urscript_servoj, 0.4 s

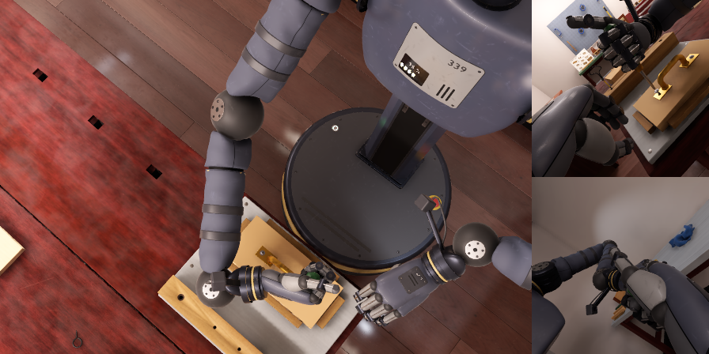R joints 46 4 -58 46 141 -101 -10, 400 57 175, -97 14 18, 16 98 11, 0, tips 68 94 79, 22 37 70, 5 33 59, -12 33 53, -28 35 52. L joints 34 64 -82 138 -17 -55 80, 402 150 75, 35 -13 -93, -87 33 -37, 20, tips 15 -29 125, 21 -64 125, 4 -64 125, -12 -65 122, -28 -67 110. Torso joints 811. Base. Camera 600 56 1197, -22 -17 -96, -64 77 1
servoj([0.8114, 0.0708, -1.0047, 0.8039, 2.4606, -1.7694, -0.1707]) # right
rq_move(255) # right
set_thumb([0.068, 0.094, 0.079]) # right
set_index([0.022, 0.037, 0.070]) # right
set_middle([0.005, 0.033, 0.059]) # right
set_ring([-0.012, 0.033, 0.053]) # right
set_little([-0.028, 0.035, 0.052]) # right
servoj([0.5937, 1.1244, -1.4262, 2.4012, -0.2964, -0.9584, 1.4028]) # left
rq_move(201) # left
set_thumb([0.015, -0.029, 0.125]) # left
set_index([0.021, -0.064, 0.125]) # left
set_middle([0.004, -0.064, 0.125]) # left
set_ring([-0.012, -0.065, 0.122]) # left
set_little([-0.028, -0.067, 0.110]) # left
set_torso([0.811])
set_base([0.000, 0.000, 0.0000])

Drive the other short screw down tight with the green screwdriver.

servoj([0.8123, 0.0661, -1.0050, 0.7864, 2.4568, -1.7769, -0.1808]) # right
set_thumb([0.064, 0.096, 0.079]) # right
set_index([0.022, 0.040, 0.065]) # right
set_middle([0.005, 0.037, 0.056]) # right
set_ring([-0.012, 0.035, 0.050]) # right
set_little([-0.028, 0.036, 0.051]) # right
set_base([0.000, 0.000, -0.0001])
